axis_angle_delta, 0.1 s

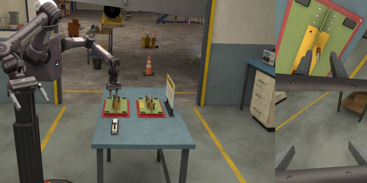R 226 -671 446, 59 -54 -60, -67 -74 1, 110. L 456 333 121, 0 0 -100, -92 -39 0, 35. Base. Camera 653 -1698 853, 0 95 -31, 100 2 3

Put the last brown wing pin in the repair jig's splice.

right position: 0.1 -0.1 -0.1
left position: 0.4 -4.0 1.2; rotation: 0.00 0.01 1.00 8.0
base: 0.0 0.0 0.0
